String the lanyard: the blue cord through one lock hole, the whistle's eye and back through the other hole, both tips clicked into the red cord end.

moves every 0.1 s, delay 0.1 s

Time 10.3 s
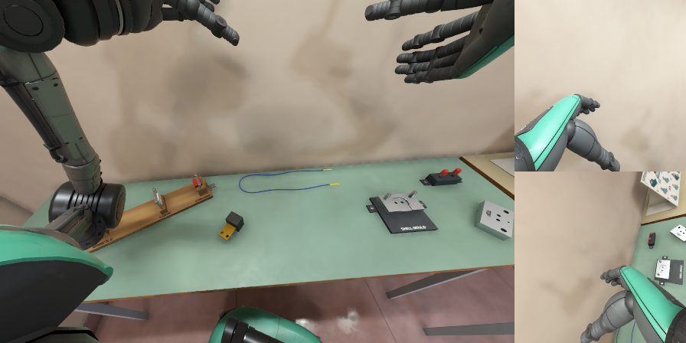C545 R548514329445527579580544540096t515488623i521606624m504606625r487607622l472604602e617536250 L488506342579542544527542413096t515512623i521394624m504394625r487393622l472396602e416573301 E519537

hold
Rm500498500
Ri498500500m500481499r500489501l500498501
Ri496500500m500456485r500458494l502476507
Ri495500500m502445462r502437467l506446496
Rm502459456r503449447l507439468
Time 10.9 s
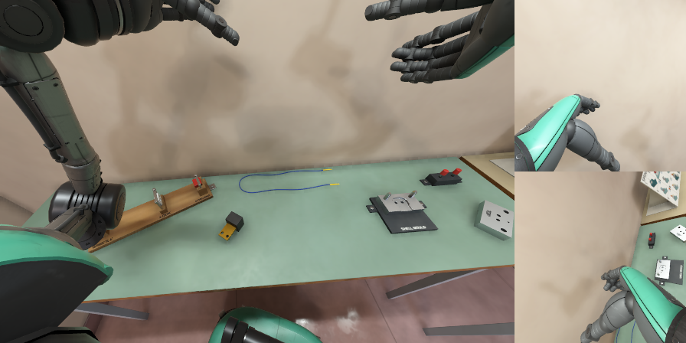C545 R548514329445527579580544540086t515488623i518605624m504572617r487577620l473589608e617536250 L488506342579542544527542413096t515512623i521394624m504394625r487393622l472396602e416573301 E519537

Ri498500500m502482469r502477457l505461455
Rl501489465
Rm500499494l500500486
Rm500500495r500500498l501500496
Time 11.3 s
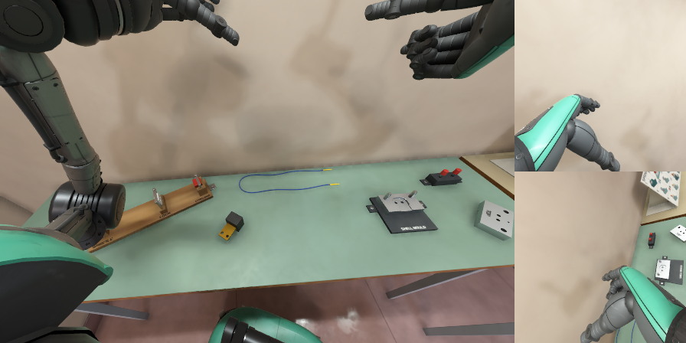C545 R548514329445527579580544540072t515488623i516605624m506543578r490539571l478538564e617536250 L488506342579542544527542413096t515512623i521394624m504394625r487393622l472396602e416573301 E519537

Rr500500498l501500498 Lm500502500
Rr500500498l501500498 Li498500500m500519499r500511501l500502501
Rr500500498 Li496500500m500544485r500542494l502524507
Rr500500498l500500499 Li495500500m502555462r502563467l506554496
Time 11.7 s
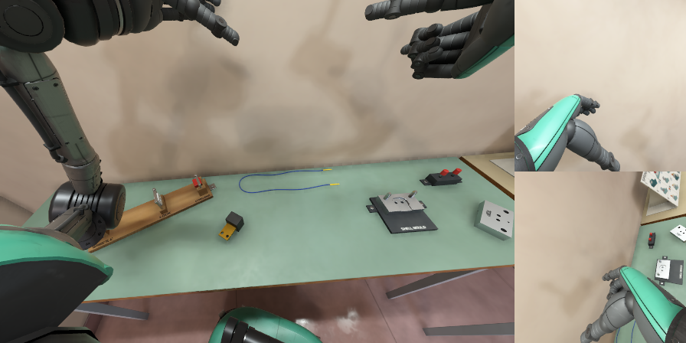C545 R548514329445527579580544540072t515488623i515605624m506543574r490539569l479538561e617536250 L488506342579542544527542413096t515512623i520394624m504406625r487400622l472398603e416573301 E519537

Lm502541456r503551448l507561468
Rr500501499l500501499 Li498500500m502517469l505539455
Rr500501499 Ll501511465
Lm500501494l500499484
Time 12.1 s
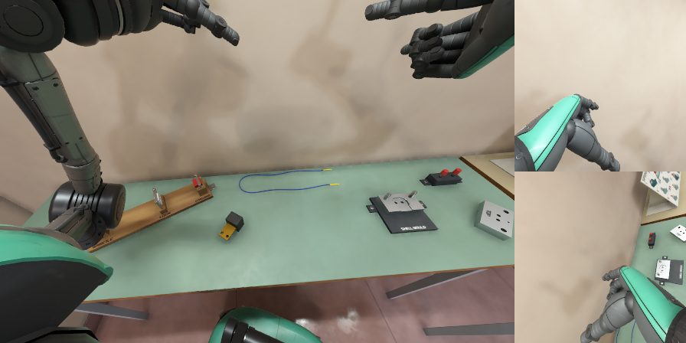C545 R548514329445527579580544540072t515488623i515605624m506543574r490539567l479538560e617536250 L488506342579542544527542413071t515512623i516396624m506456581r490460575l479462577e416573301 E519537

Li500501500m500500496r500499495l500499494
Rt500506501i500495501 Lt500494501i500506501
Rt500511501i500489501 Lt500489501i500511501
Rt500512501i500488501 Lt500488501i500514498
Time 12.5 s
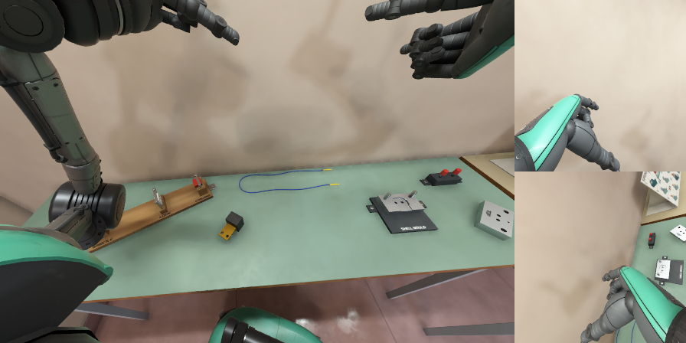C545 R548514329445527579580544540070t515489623i515604624m506543574r490540567l479539560e617536250 L488506342579542544527542413069t515511623i516397624m506456575r490460567l478461560e416573301 E519537

Rt500511499i500487495 Lt500489499i499514492
Rt500511493i500487487 Lt500489494i500514485
Rt500512485i500487483 Lt500488485i501511485
Rt501511484i501490488 Lt500489484i501510491
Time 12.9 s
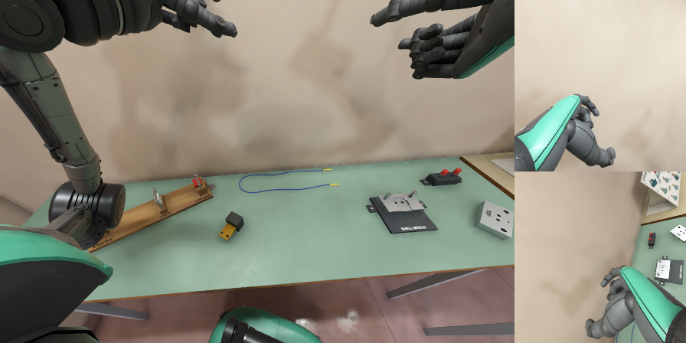C545 R548514329445527579580544540040t515508621i516582616m506543574r490540567l479539560e617536250 L488506342579542544527542413040t515493621i515420613m506456575r490460566l478461560e416573301 E519537

Rt501509489i501490495 Lt500491488i501510497
Rt501512495i501490499 Lt501489495i501511500
Rt501510498i502488500 Lt501490498i501512500
Rt501511499i501495500 Lt502489500i501505500
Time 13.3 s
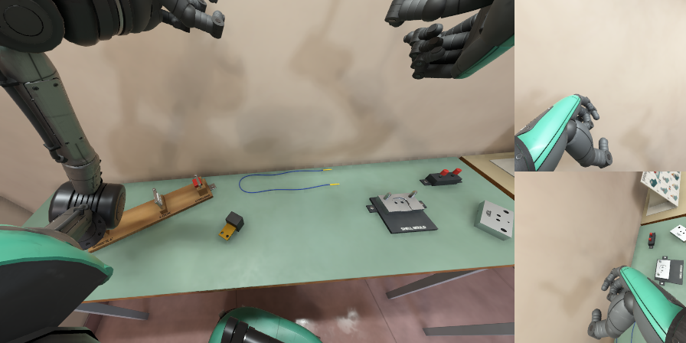C545 R548514329445527579580544540023t517519607i517571608m506543574r490540567l479539560e617536250 L488506342579542544527542413023t516481607i517431608m506456575r490460566l478461560e416573301 E519537

Ri501495500 Lt501493500i501505500
Ri500496500 Lt501495500
Rt500502500i500499499 Lt500500499i500502499l500500499
Rt500501498i501493497m500500499r500500498l500500499 Lt500498498i501507497m500500498r500500498l500499498
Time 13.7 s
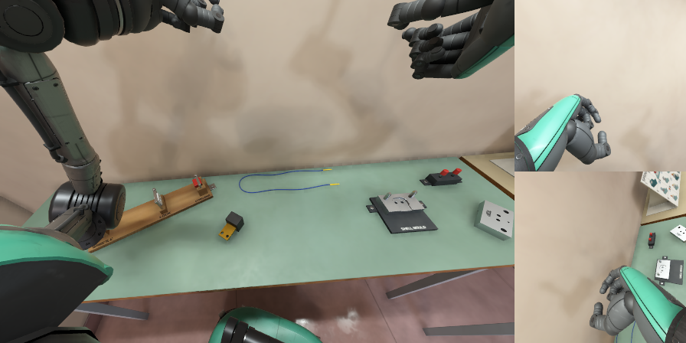C545 R548514329445527579580544540008t518530606i518563608m506543574r490540567l479539560e617536250 L488506342579542544527542413007t518470607i518438608m506456575r490460566l478461560e416573301 E519537

Rt500499500i500499500m500500501r500500499l500500499 Lt500501500i500501500m500500499r500500499l501500500
Rt500501500i500499500m500500501 Lt500498500i500501500
Rt501509497i501494497m500500499r500500499l500500499 Lt501492497i501505497m500500499r500500499l500500499
Rt500502501i500500501m500501500r500500501l500500501 Lt500498500i499498500m500500501r500500501l500499500
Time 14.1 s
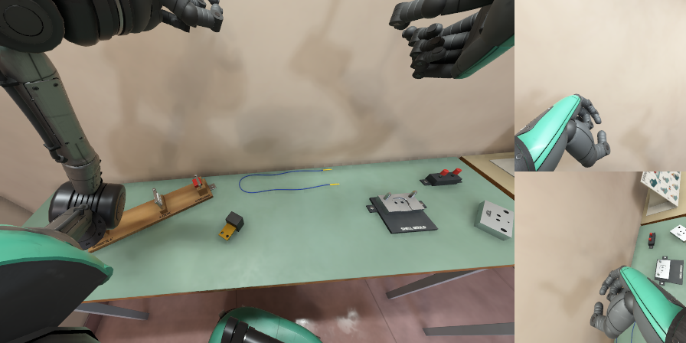C545 R548514329445527579580544540006t517531606i518561607m506543574r490540565l479539559e617536250 L488506342579542544527542413005t517469606i518441607m506456573r490460565l479461560e416573301 E519537

Rt500503499i500497499m500500499r500501500l501500500 Lt500500501i499497501l500500501
Rt499497502i499504502m500500501r500500501l501500501 Ll500500501
Rt500498501m500500501
hold
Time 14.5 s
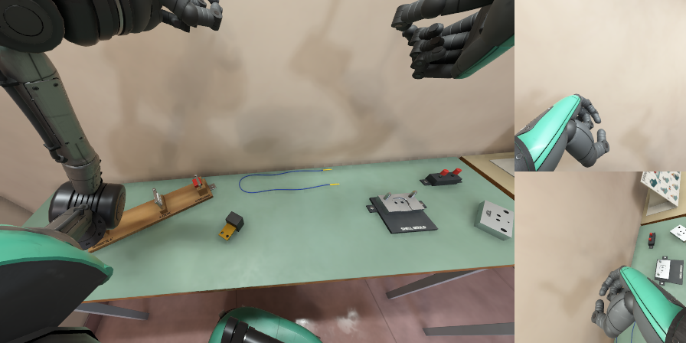C545 R548514329445527579580544540001t518535605i518558607m506543573r490540566l479539559e617536250 L488506342579542544527542413004t518467606i518439607m506456574r490460566l479461560e416573301 E519537

hold
R498502500499499501500
R496504500498497504500
R493507499496495506500
R490510499495494509500
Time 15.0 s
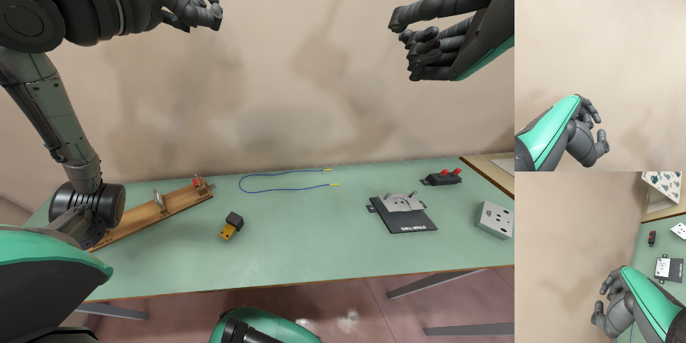C545 R547515329443527578578546541004t518533606i518561608m506543574r490540566l479539560e617537250 L488506342579542544527542413004t518467606i518439608m506456574r490460566l479461560e416573301 E519537

R487512498493493512500
R485512497492491514500
R483512495491489517500e502512495
R481511493489488521500e502513494
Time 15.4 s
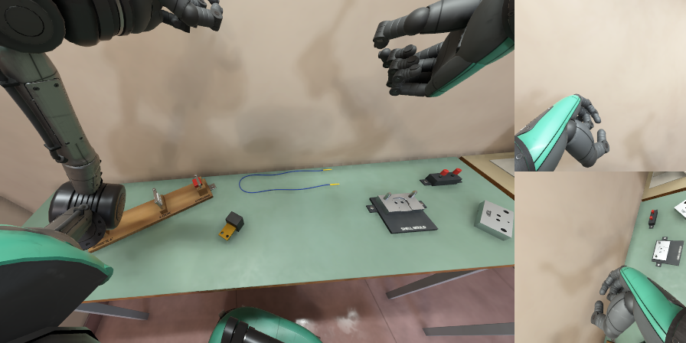C545 R541520328431523569565562544004t518533606i518561608m506543574r490540566l479539560e617541249 L488506342579542544527542413004t518467606i518439608m506456574r490460566l479461560e416573301 E519537

R479509491488488524500e501516494
R479505489488488527500e501518493
R481499488487489530500e501520492
R485493488485489534500e500521491
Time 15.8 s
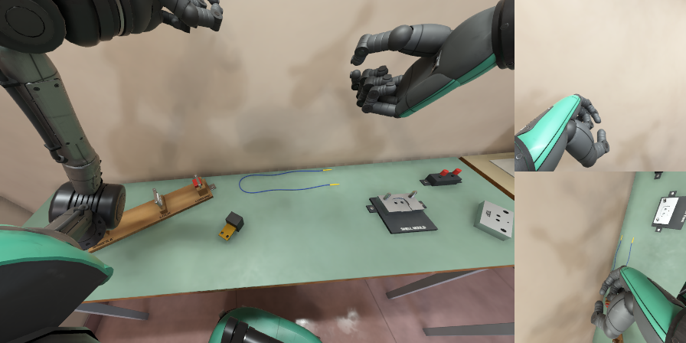C545 R532523324415507552531587539005t518533606i518561608m506543574r490540566l479539560e618548247 L488506342579542544527542413004t518467606i518439608m506456574r490460566l479461560e416573301 E519537

R490486489485490537500e500521489
R498480491484492540500e500522487
R507475494483494543500e500523485
R517471499482496545500e499523483
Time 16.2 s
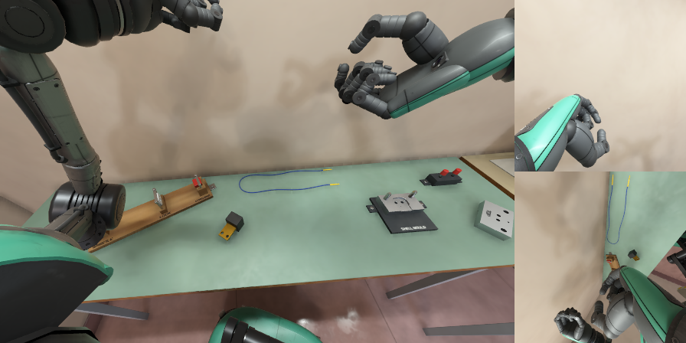C545 R527516319414471543476595518005t518533606i518561608m506543574r490540566l479539560e618557242 L488506342579542544527542413004t518467606i518439608m506456574r490460566l479461560e416573301 E519537

R529471505481498547500e498523482
R542473511480500549500e497522480
R554479517478502550500e497522479
R566488522476505550500e496521478
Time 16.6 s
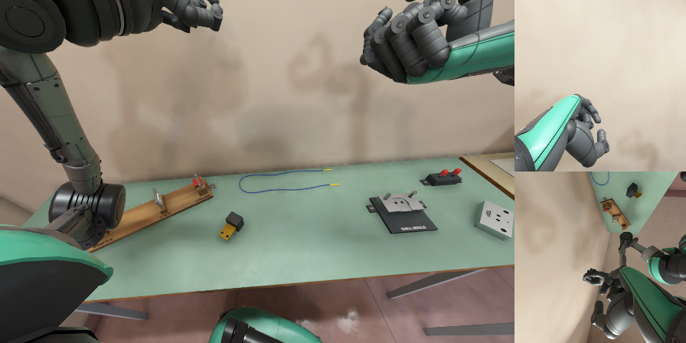C545 R541502321447435555420559492005t518533606i518561608m506543574r490540566l479539560e617566235 L488506342579542544527542413004t518467606i518439608m506456574r490460566l479461560e416573301 E519537

R575500526475507550500e496520477
R581514528474508549500e495518477
R589522525475510550500e493518478
R598524518476514553500e490520480
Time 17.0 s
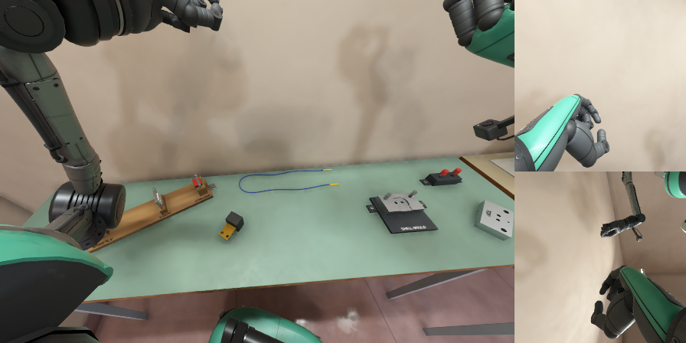C545 R573502333500443582401487490005t518533606i518561608m506543574r490540566l479539560e616573225 L488506342579542544527542413004t518467606i518439608m506456574r490460566l479461560e416573301 E519537

R601534510476517554500e488521481
R596549500476516553500e487521481
R584564491475514552500e486521481
R569574483474511549500e485519481
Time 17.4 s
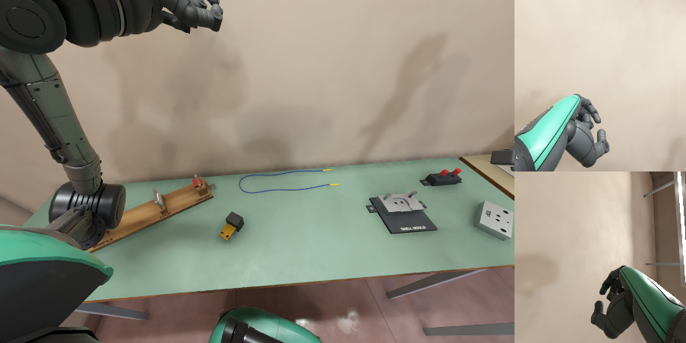C545 R612515339541487590433429520005t518533606i518561608m506543574r490540566l479539560e613581216 L488506342579542544527542413004t518467606i518439608m506456574r490460566l479461560e416573301 E519537

R555574474476510546500e484518482
R544569466479509543500e483517484
R536564463483507543500e485514485
R530561461482506538500e493505482
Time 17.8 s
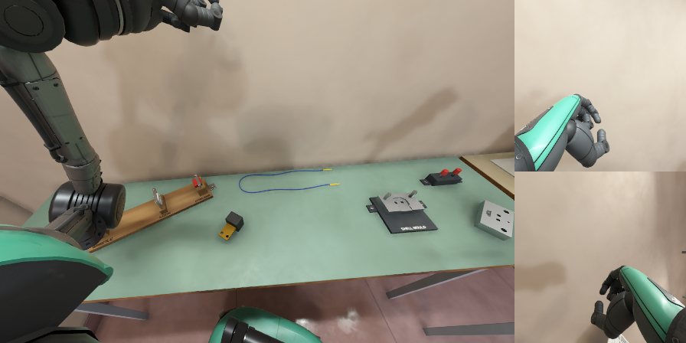C545 R642552328537555575503419558005t518533606i518561608m506543574r490540566l479539560e607587207 L488506342579542544527542413004t518467606i518439608m506456574r490460566l479461560e415573301 E519537

R526557456477505528500e502494478
R521548452475503520500
R514538452476501517500
R508530455479500516500
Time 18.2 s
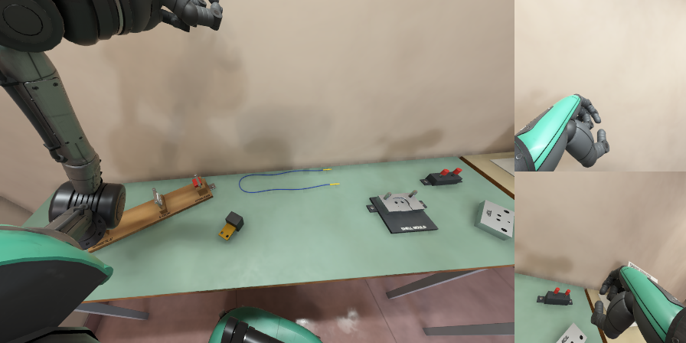C545 R651575312512583555537445575005t518533606i518561608m506543574r490540566l479539560e606586198 L488506342579542544527542413004t518467606i518439608m506456574r490460566l479461560e415573301 E519537

R504521459482500514500e508483483
R501515464484499512500e508483485
R499510470486499510500e507485489
R498506475489499508500e506488492
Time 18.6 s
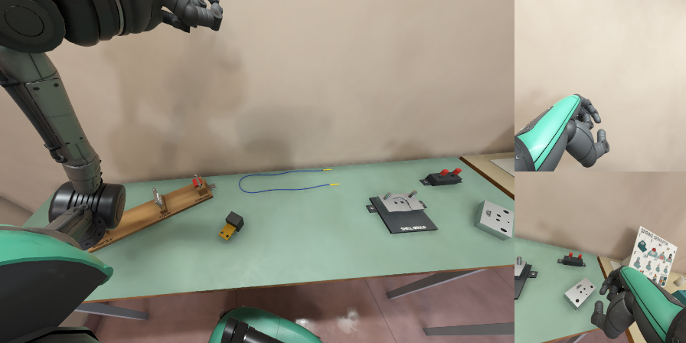C545 R654589291489596526545481587005t518533606i518561608m506543574r490540566l479539560e609580190 L488506342579542544527542413004t518467606i518439608m506456574r490460566l479461560e415573301 E519537

R498503480492499506500e504491494
R498502486494499505500e503493496
R499501491496499503500
R500500496
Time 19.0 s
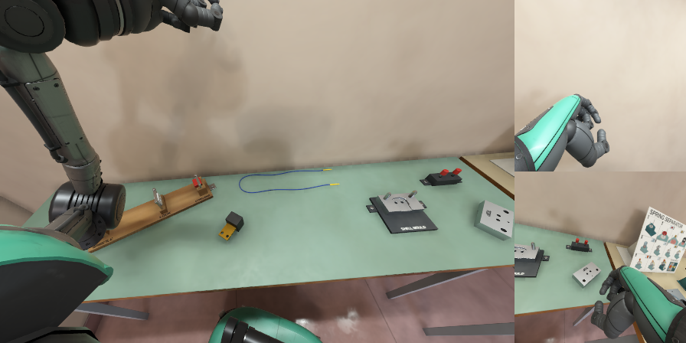C545 R652591281479597513545497589005t518533606i518561608m506543574r490540566l479539560e610577187 L488506342579542544527542413004t518467606i518439608m506456574r490460566l479461560e416573301 E519537

hold
hold
hold
B499502504
B495506515
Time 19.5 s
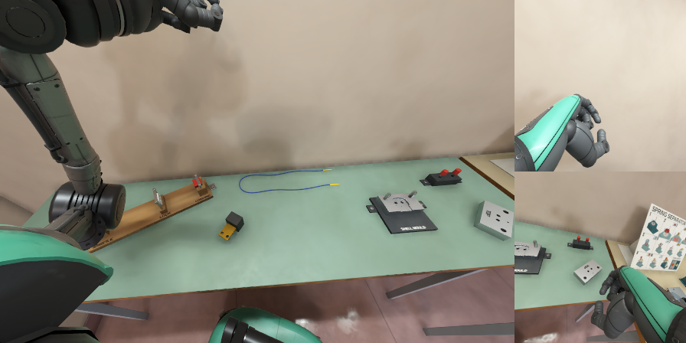C545 R652591280478597512545499590005t518533606i518561608m506543574r490540566l479539560e610576187 L488506342579542544527542413004t518467606i518439608m506456574r490460566l479461560e415573301 E519537

B490513530
B485519545
B482523557
B479526565
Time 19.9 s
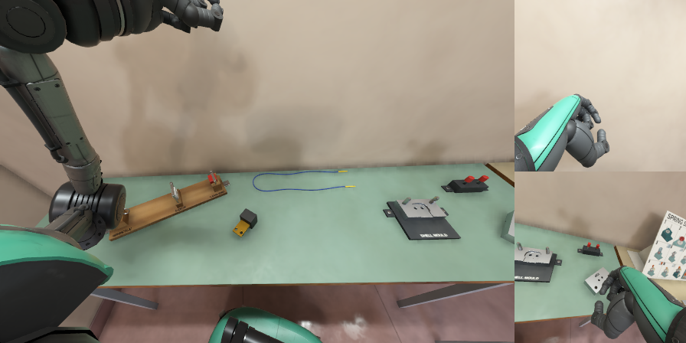C545 R652592280478597512545499590005t518533606i518561608m506543574r490540566l479539560e609576187 L488506342579542544527542413004t518467606i518439608m506456574r490460566l479461560e415573301 E519537

B477528570
B476529572
B476528571
B478527565
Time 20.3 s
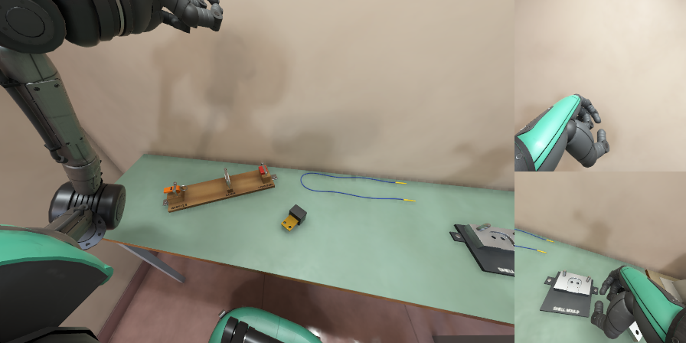C545 R652591280478597511545499590005t518533606i518561608m506543574r490540566l479539560e610576187 L488506342579542544527542413004t518467606i518439608m506456574r490460566l479461560e415573301 E519537

B482523557
B486518545
B490513532
B495507517
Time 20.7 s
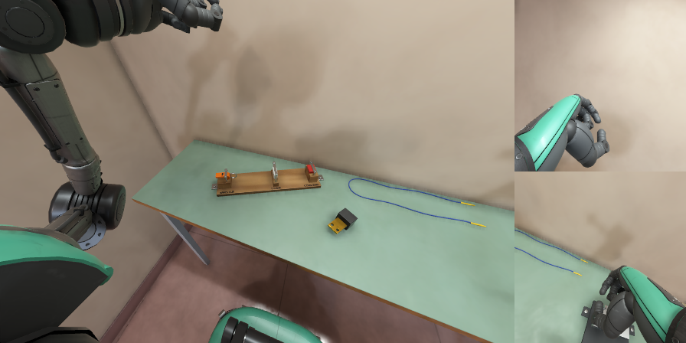C545 R653591280479597511545499590005t518533606i518561608m506543574r490540566l479539560e611576187 L488506342580541544527542413004t518467606i518439608m506456574r490460566l479461560e416573301 E519537

hold
hold
hold
hold
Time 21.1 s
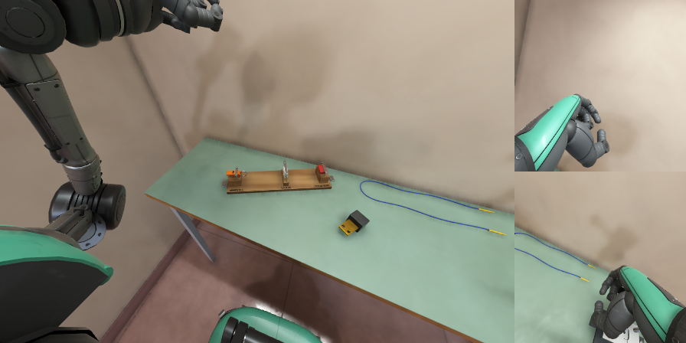C545 R652591280479597512545499590005t518533606i518561608m506543574r490540566l479539560e610576187 L488506342579542544527542413004t518467606i518439608m506456574r490460566l479461560e415573301 E519537

hold
E497500
E479502
E449505
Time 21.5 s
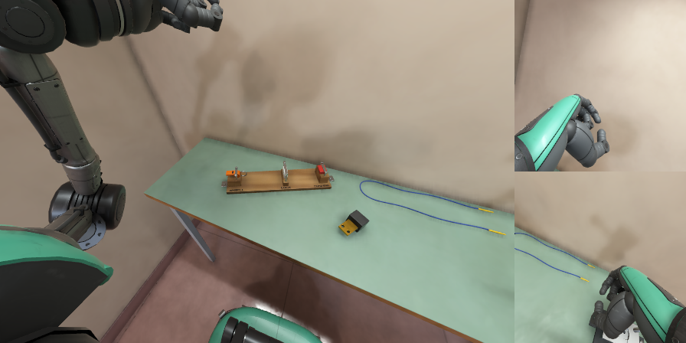C545 R652591281478597512544499590005t518533606i518561608m506543574r490540566l479539560e611576187 L487506342579541545527542413004t518467606i518439608m506456574r490460566l479461560e416573301 E518537

E419508
E402510
E406510
E430507
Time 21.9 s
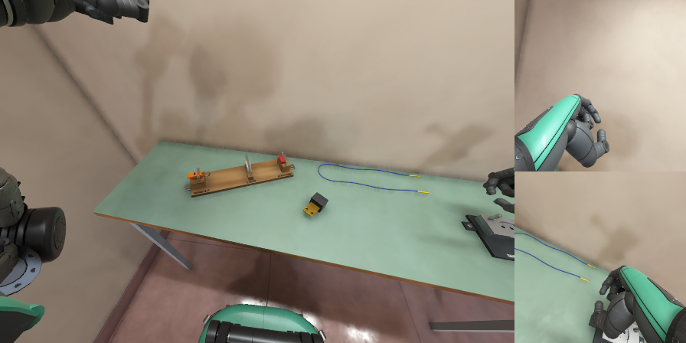C547 R638591312476597507524499597005t518533606i518561608m506543574r490540566l479539560e618576212 L464506336568542561545542421004t518467606i518439608m506456574r490460566l479461560e403572281 E506538

hold
hold
hold
hold
